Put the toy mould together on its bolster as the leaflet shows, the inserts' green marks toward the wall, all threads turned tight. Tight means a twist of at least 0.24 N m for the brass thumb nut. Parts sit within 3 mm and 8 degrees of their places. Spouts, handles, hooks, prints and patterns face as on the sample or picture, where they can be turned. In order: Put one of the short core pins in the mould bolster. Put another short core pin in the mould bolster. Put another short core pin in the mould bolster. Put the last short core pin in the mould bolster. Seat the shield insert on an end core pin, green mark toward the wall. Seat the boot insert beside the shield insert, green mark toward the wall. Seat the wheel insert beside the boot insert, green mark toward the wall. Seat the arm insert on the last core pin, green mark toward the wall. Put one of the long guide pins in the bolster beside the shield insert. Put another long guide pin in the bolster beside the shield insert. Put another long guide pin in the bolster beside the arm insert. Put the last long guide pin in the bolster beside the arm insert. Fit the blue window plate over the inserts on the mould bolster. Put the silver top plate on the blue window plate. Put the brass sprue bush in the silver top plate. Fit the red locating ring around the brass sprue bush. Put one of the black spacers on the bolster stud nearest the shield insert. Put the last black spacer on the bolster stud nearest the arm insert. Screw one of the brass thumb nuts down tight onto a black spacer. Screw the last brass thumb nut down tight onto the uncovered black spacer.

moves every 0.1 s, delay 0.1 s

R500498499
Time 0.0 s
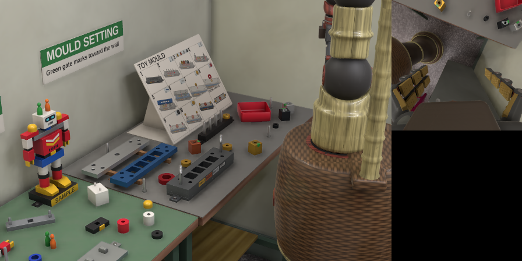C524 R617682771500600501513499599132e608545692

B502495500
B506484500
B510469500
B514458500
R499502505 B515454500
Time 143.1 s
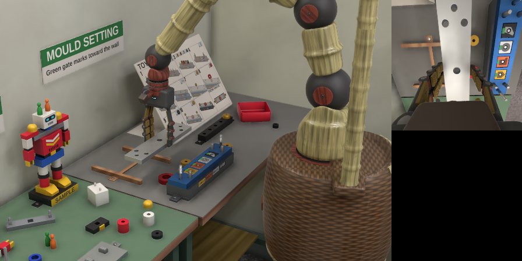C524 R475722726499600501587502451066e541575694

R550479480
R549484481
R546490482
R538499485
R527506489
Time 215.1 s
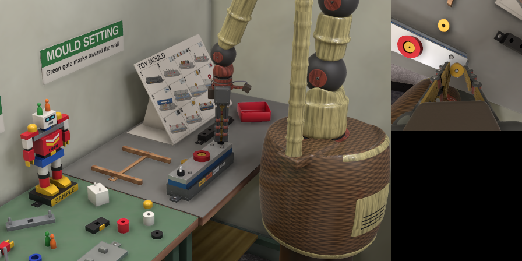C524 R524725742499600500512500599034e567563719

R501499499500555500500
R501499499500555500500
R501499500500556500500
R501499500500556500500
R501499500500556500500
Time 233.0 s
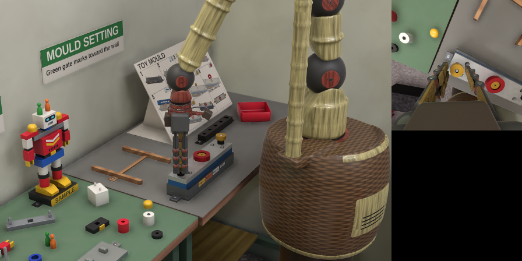C524 R492725686500600500481500598043e549568694

R501498500500441500500
R501498500500441501500
R501498500500441501500
R501498501500441500500
R501498500500441500500
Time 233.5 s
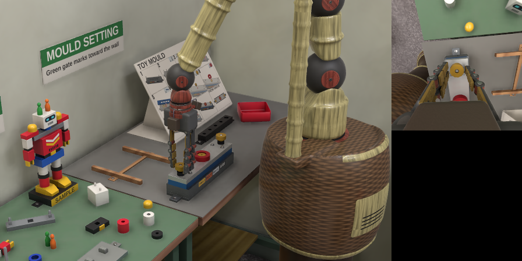C524 R492725686499600500406499535043e549568695

R500499500500441500500
R501499500500441500500
R501498500500441500500
R501498500500441501500
R501498499500441501500
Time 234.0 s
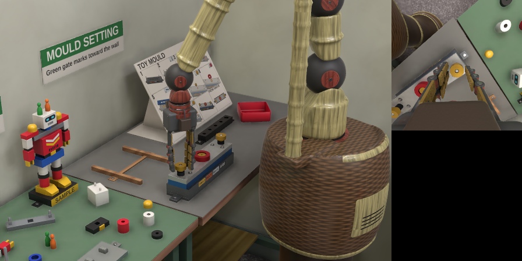C524 R491725686500600500415500447043e549568695

R502499499500443500500
R501498499500452500500
R501498500500464500480
R501498500500478500500
R502499500500489500500
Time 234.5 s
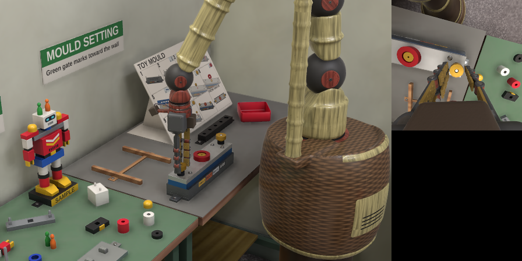C524 R491725686500600500481500402043e549568694

hold
hold
hold
hold
hold
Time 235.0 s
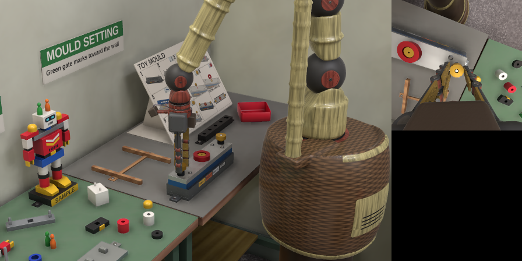C524 R491725686500600500486500401034e549568694

R502498500500511500500
R502498500500525500500
R502498500500541500500
R502498500500551500500
R502498500500557500500
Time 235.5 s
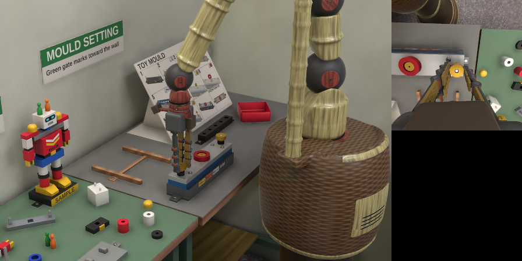C524 R491725686500600500449500414033e549568694

R502498500500559500500
R502498500500559500500
R502498500500559500500
R502498500500559500500
R502498500500559500500
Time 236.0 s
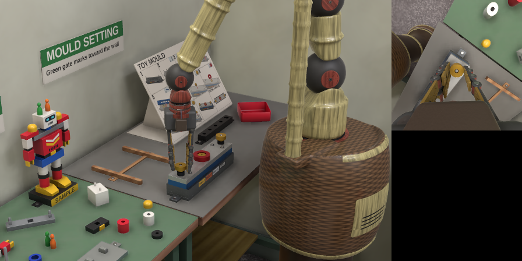C524 R492725686499600500400499508033e549568695

R502498500500559500500
R502498499500559500500
R502498499500559500500
R502498499500559500500
R502498499500559500500
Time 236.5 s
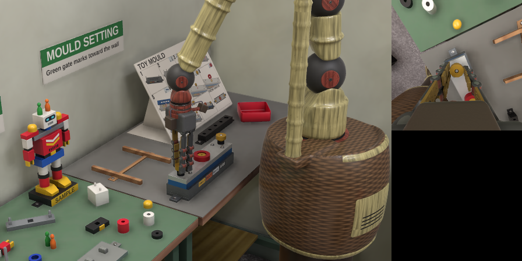C524 R492725686499600500454500589033e549568694

R502498499500559500500
R502498499500559500500
R501498499500559500500
R501498499500559500500
R501498499500559500500
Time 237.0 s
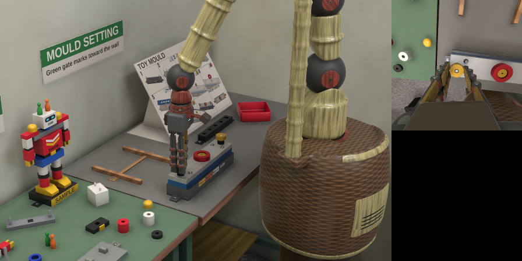C524 R492725686499600500543500590033e549568694

R501498499500560500500
R501498499500560500500
R501498500500559500500
R501498500500559500500
R501498500500559500500
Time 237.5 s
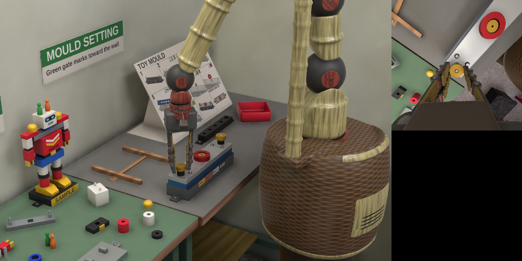C524 R492725685499600500600501500033e549568694

R501498500500559500500
R501498500500559500500
R501498500500557500500
R501498500500548500500
R501498500500536500510
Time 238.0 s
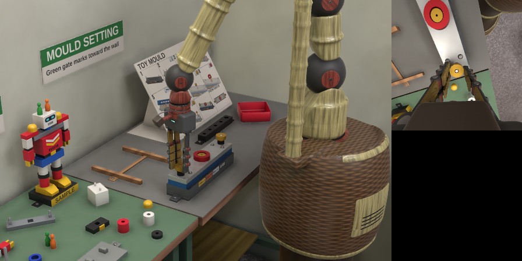C524 R491725686499600500557501418033e549568694

R501498500500522500509
R501498500500511500500
R501498500500504500500
R502498500
hold
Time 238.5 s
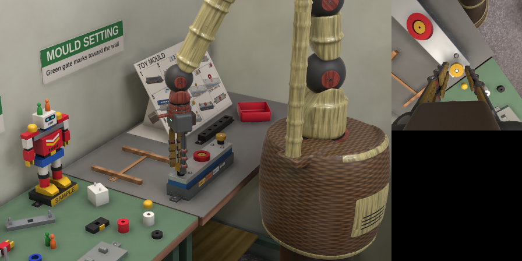C524 R491725686500600500538500408043e549568694

hold
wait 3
R501498500500489500500
R501498500500475501500
R502498499500459501500
R503499499500448500500
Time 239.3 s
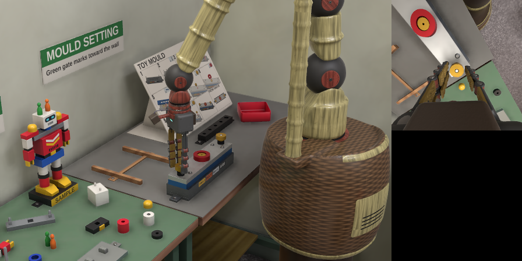C524 R491725686499600500552501415042e549568694

R502499499500442500500
R501499500500441500500
R502498500500441500500
R503498500500441500500
R503498500500441500500
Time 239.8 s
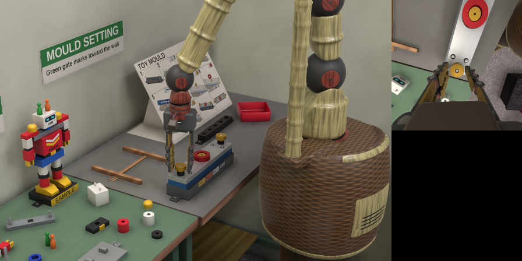C524 R492725685499600500600501504042e549568694

R502498500500441500500
R502498501500441500500
R501499501500441500500
R502499501500441500500
R502499500500441500500
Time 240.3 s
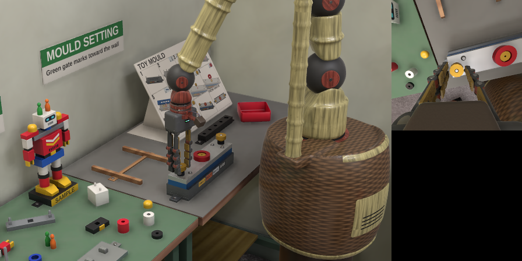C524 R492725686499600500558501582042e549568694

R502498500500441500500
R501498500500441500500
R501498501500441500500
R501498501500441500500
R501499501500441501500
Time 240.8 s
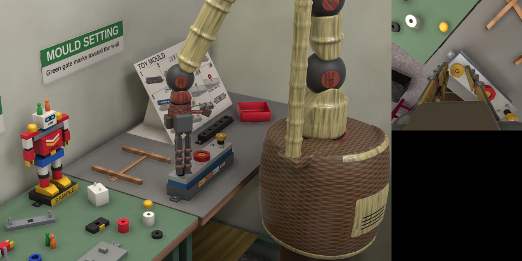C524 R492725686500600500452500587042e549568695

R501499500500441501500
R502499500500441500500
R501498500500441500500
R501498500500441500500
R501498500500441501500
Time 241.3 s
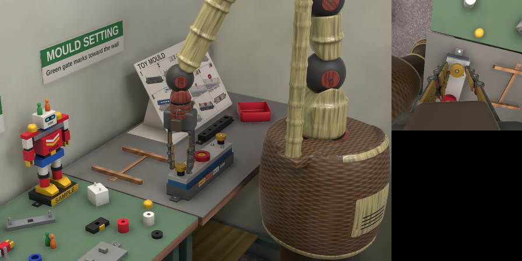C524 R492725686500600500401500515042e549568695

R501498500500441501500
R501498500500441500500
R501498500500441500500
R501499499500443500500
R501499499500452501500
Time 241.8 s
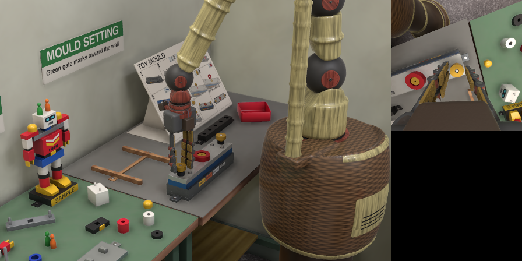C524 R491725686500600500444500417042e549568695

R501499499500464500480
R502498500500478500500
R502498500500489500500
hold
hold
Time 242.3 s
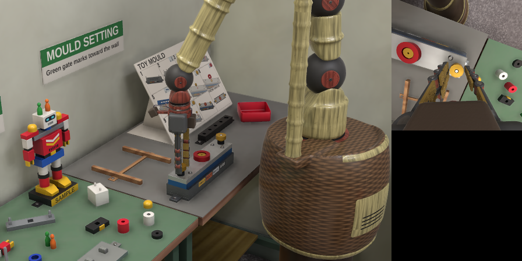C524 R491725686500600500486500401039e549568694

hold
hold
hold
R501498500500512500500
R501499500500525500500
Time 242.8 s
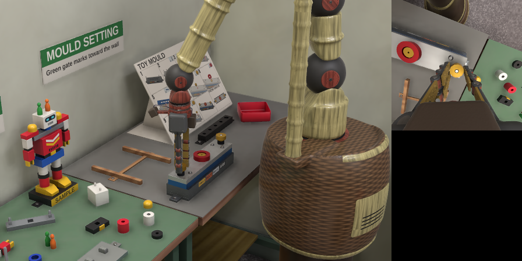C524 R491725686500600500486500401034e549568694

R501499500500539500500
R502499500500548500500
R502499500500554500500
R502499500500555500500
R502499500500555500500
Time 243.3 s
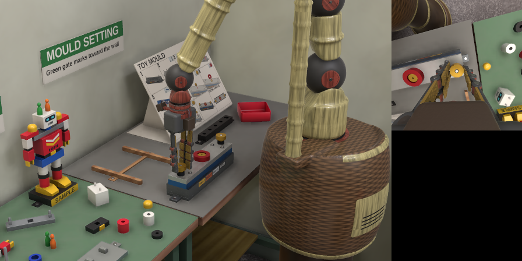C524 R491725686499600500422499438034e549568694

R502499500500556500500
R502499500500556500500
R502499500500555500500
R502499500500555500500
R502499500500555500500
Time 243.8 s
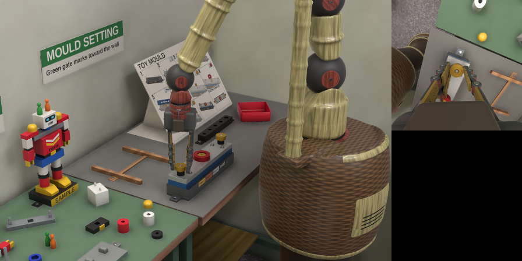C524 R492725686499600500402499519034e549568695

R502499500500555500500
R502499499500555500500
R502499499500556500500
R502499499500556500500
R502499499500555500500
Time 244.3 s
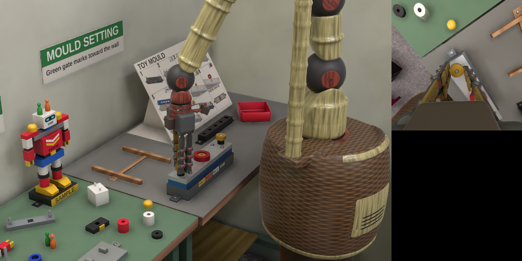C524 R492725686499600500458500591033e549568694

R502499499500555500500
R502499499500555500500
R502499499500556500500
R502499499500556500500
R501499499500555500500
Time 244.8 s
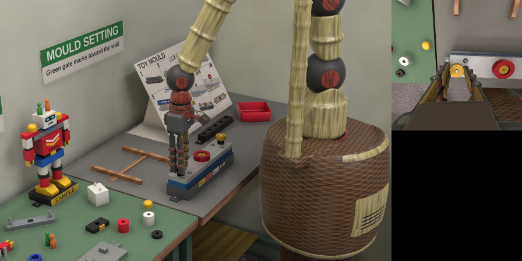C524 R492725686499600500550500586033e549568694

R501499499500555500500
R501499499500555500500
R501499499500556500500
R501499499500555500500
R501499500500555500500
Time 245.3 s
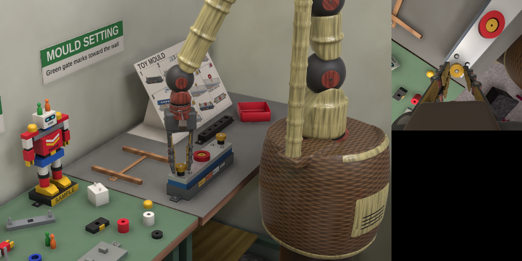C524 R492725686499600500600501499033e549568694

R501499500500555500500
R501499500500556500500
R501499500500555500500
R501499500500548500500
R501499500500539500500
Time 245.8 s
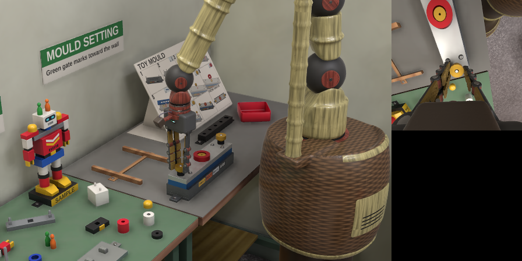C524 R491725686500600500567501426034e549568694

R502498501499526500500
R504498501500515501500
hold
R504498501500503500500
hold
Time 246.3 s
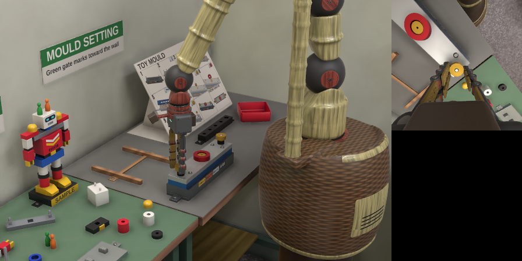C524 R491725685499600500535500406034e549568694

hold
R504498501501500499510
hold
hold
hold
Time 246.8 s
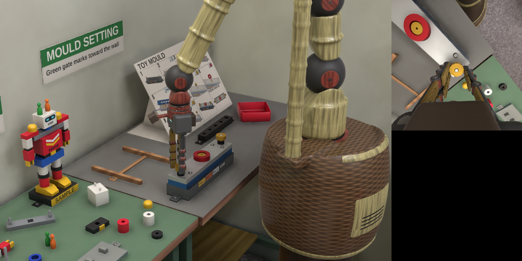C524 R491726685499600500534500406033e549568694

hold
R502497500500500500500
R500497499
R500493500
R501486500500500500540
